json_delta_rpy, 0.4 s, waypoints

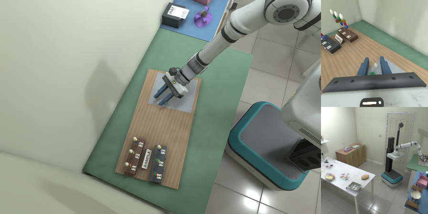R 578 462 57, 23 81 -54, 96 -27 0, 32. Camera 275 721 900, 30 -26 -92, -73 -68 -5

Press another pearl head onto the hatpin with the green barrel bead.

{"arm": {"position": {"x": 2.0, "y": 5.3, "z": -28.1}, "rotation": {"roll": 0.1, "pitch": 0.0, "yaw": -0.1}, "grip": 0.00}}
